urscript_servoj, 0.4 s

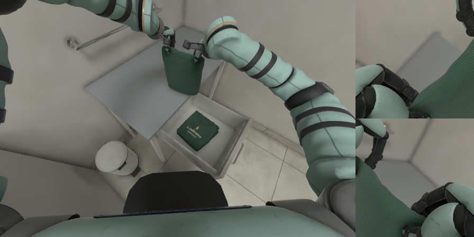R joints 71 45 -43 108 69 -105 116, 589 -100 433, 24 26 -93, 95 -26 17, 10, tips 13 36 103, 18 58 105, 4 61 104. L joints 133 24 -143 70 -16 13 166, 665 -1 433, 17 -7 -98, -82 54 -18, 8, tips 12 -29 105, 16 -49 105, 4 -50 105. Torso joints 233. Base. Head -3 52. Camera 139 -5 732, 50 -3 -86, -5 -100 1
servoj([1.2339, 0.7881, -0.7580, 1.8879, 1.2056, -1.8386, 2.0319]) # right
rq_move(222) # right
set_thumb([0.013, 0.036, 0.103]) # right
set_index([0.018, 0.058, 0.105]) # right
set_middle([0.004, 0.061, 0.104]) # right
servoj([2.3220, 0.4195, -2.4973, 1.2298, -0.2824, 0.2188, 2.8989]) # left
rq_move(230) # left
set_thumb([0.012, -0.029, 0.105]) # left
set_index([0.016, -0.049, 0.105]) # left
set_middle([0.004, -0.050, 0.105]) # left
set_torso([0.233])
set_base([0.000, 0.000, 0.0000])
set_head([-0.0519, 0.9002])

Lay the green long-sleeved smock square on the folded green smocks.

servoj([1.1826, 0.8744, -0.7446, 2.0198, 1.2127, -1.8974, 2.0956]) # right
rq_move(255) # right
set_thumb([0.016, 0.058, 0.091]) # right
set_index([0.017, 0.040, 0.099]) # right
set_middle([0.004, 0.056, 0.103]) # right
servoj([2.3744, 0.3795, -2.5025, 1.3226, -0.2229, 0.0857, 2.9616]) # left
rq_move(255) # left
set_thumb([0.016, -0.057, 0.091]) # left
set_index([0.017, -0.030, 0.097]) # left
set_middle([0.004, -0.040, 0.100]) # left
set_base([0.000, 0.000, 0.0001])
